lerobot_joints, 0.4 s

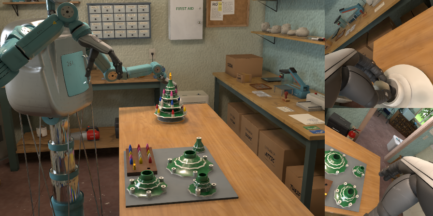R joints 48 67 -16 119 68 -96 33, 429 -371 413, 0 0 -100, 100 0 0, 96, tips 15 -12 123, 21 106 124, 4 106 125. L joints 14 33 27 68 12 -61 15, 411 647 81, -2 0 -100, -68 -73 2, 15, tips 16 -31 124, 23 -60 125, 6 -62 125. Torso joints 510. Base. Camera 921 -1424 619, -25 93 -28, 97 26 -2
{"right_j1.pos": 48.0, "right_j2.pos": 67.3, "right_j3.pos": -16.5, "right_j4.pos": 119.0, "right_j5.pos": 67.6, "right_j6.pos": -95.7, "right_j7.pos": 33.0, "right_grip.pos": 100, "right_thumb_x.pos": 15.0, "right_thumb_y.pos": -12.0, "right_thumb_z.pos": 123.1, "right_index_x.pos": 21.2, "right_index_y.pos": 105.6, "right_index_z.pos": 124.3, "right_middle_x.pos": 4.0, "right_middle_y.pos": 106.3, "right_middle_z.pos": 125.3, "left_j1.pos": 14.4, "left_j2.pos": 32.7, "left_j3.pos": 27.4, "left_j4.pos": 67.8, "left_j5.pos": 12.1, "left_j6.pos": -60.9, "left_j7.pos": 14.5, "left_grip.pos": 16, "left_thumb_x.pos": 16.0, "left_thumb_y.pos": -31.1, "left_thumb_z.pos": 123.9, "left_index_x.pos": 23.2, "left_index_y.pos": -60.3, "left_index_z.pos": 124.6, "left_middle_x.pos": 6.4, "left_middle_y.pos": -61.8, "left_middle_z.pos": 124.7, "t1.pos": 509.5, "forward.pos": 0.0, "left.pos": 0.0, "turn_left.pos": 0.0}

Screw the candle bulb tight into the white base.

{"right_j1.pos": 48.1, "right_j2.pos": 67.1, "right_j3.pos": -16.6, "right_j4.pos": 118.9, "right_j5.pos": 67.5, "right_j6.pos": -95.8, "right_j7.pos": 33.0, "right_grip.pos": 100, "right_thumb_x.pos": 15.0, "right_thumb_y.pos": -12.0, "right_thumb_z.pos": 123.1, "right_index_x.pos": 21.2, "right_index_y.pos": 105.6, "right_index_z.pos": 124.3, "right_middle_x.pos": 4.0, "right_middle_y.pos": 106.3, "right_middle_z.pos": 125.3, "left_j1.pos": 18.1, "left_j2.pos": 44.6, "left_j3.pos": 22.1, "left_j4.pos": 48.2, "left_j5.pos": 56.5, "left_j6.pos": -58.8, "left_j7.pos": -46.8, "left_grip.pos": 0, "left_thumb_x.pos": 16.0, "left_thumb_y.pos": -34.1, "left_thumb_z.pos": 122.9, "left_index_x.pos": 23.2, "left_index_y.pos": -59.3, "left_index_z.pos": 123.6, "left_middle_x.pos": 6.4, "left_middle_y.pos": -60.7, "left_middle_z.pos": 123.7, "t1.pos": 509.5, "forward.pos": 0.1, "left.pos": -0.2, "turn_left.pos": 0.0}
